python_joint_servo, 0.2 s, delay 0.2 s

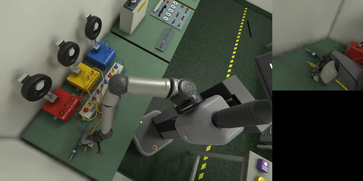R joints 96 36 35 94 16 42 -11, 577 -166 18, 34 38 -86, 75 -66 0, 0, tips 15 29 90, 16 47 92, 6 36 55, -9 34 50. Torso joints 816. Base. Camera 428 -128 891, -31 -24 -92, -86 48 17
arm.servo_j([1.677, 0.628, 0.614, 1.649, 0.277, 0.729, -0.195])
arm.gripper.move(0.000)
arm.move_thumb(0.015, 0.029, 0.090)
arm.move_index(0.016, 0.047, 0.092)
arm.move_middle(0.006, 0.036, 0.055)
arm.move_ring(-0.009, 0.034, 0.050)
torso.move(0.816)
base.move(0.000, 0.000, 0.000)

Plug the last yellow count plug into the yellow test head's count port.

arm.servo_j([2.081, 0.573, 0.392, 1.851, 0.657, 0.758, -0.568])
arm.move_thumb(0.015, 0.034, 0.089)
arm.move_index(0.016, 0.043, 0.090)
arm.move_middle(0.005, 0.037, 0.053)
arm.move_ring(-0.009, 0.036, 0.048)
torso.move(0.815)
